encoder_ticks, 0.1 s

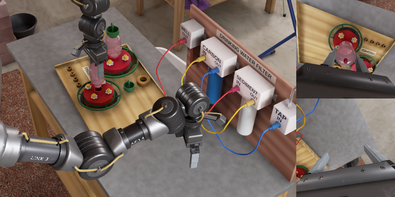R joints 46 -12 -11 61 -2 -108 18, 647 -89 238, 0 0 -100, 0 -100 0, 110. L joints 64 59 -89 105 -72 -18 154, 420 409 159, 0 0 -100, -37 93 0, 53. Torso joints 900. Camera 354 -1004 1388, 13 70 -70, 98 -18 0
2568,1910,1927,2747,2022,815,2255,110,2776,2723,1038,3239,1226,1846,3803,53,900

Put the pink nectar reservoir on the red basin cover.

2568,1910,1927,2747,2022,815,2255,110,2768,2721,1039,3231,1232,1843,3825,43,900
